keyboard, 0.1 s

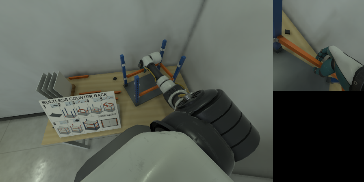R 54 682 648, 1 100 1, -49 0 87, 28, tips 15 25 125, 23 68 125, 6 69 126, -10 41 64, -21 39 59. Base. Head -38 57. Camera 809, 0 84 54, 100 0 0

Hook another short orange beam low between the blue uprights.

> r11
